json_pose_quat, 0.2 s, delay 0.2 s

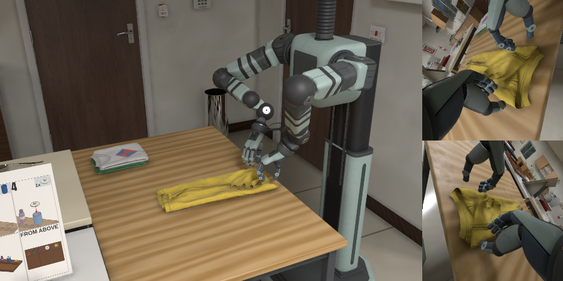R 304 -46 55, -1 0 -100, 87 50 -1, 29, tips 12 18 104, 18 60 105, 3 60 105, -11 61 102. L 316 85 56, 1 1 -100, -87 49 -1, 29, tips 12 -19 104, 18 -60 105, 3 -60 105, -11 -61 102. Base. Camera 1047 1302 832, -35 -84 -41, -92 40 -3
{"right": {"position": [0.304, -0.046, 0.055], "rotation": [0.005, -0.502, -0.865, 0.000], "gripper": 0.029, "thumb": [0.012, 0.018, 0.104], "index": [0.018, 0.060, 0.105], "middle": [0.003, 0.060, 0.105], "ring": [-0.011, 0.061, 0.102]}, "left": {"position": [0.316, 0.085, 0.056], "rotation": [0.007, -0.505, 0.863, 0.000], "gripper": 0.029, "thumb": [0.012, -0.019, 0.104], "index": [0.018, -0.060, 0.105], "middle": [0.003, -0.060, 0.105], "ring": [-0.011, -0.061, 0.102]}, "base": [0.000, 0.000, 0.000]}

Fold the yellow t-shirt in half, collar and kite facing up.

{"right": {"position": [0.306, -0.047, 0.028], "rotation": [0.000, -0.502, -0.865, -0.003], "middle": [0.003, 0.061, 0.105]}, "left": {"position": [0.318, 0.084, 0.027], "rotation": [0.009, -0.503, 0.864, 0.000], "thumb": [0.012, -0.018, 0.104]}}
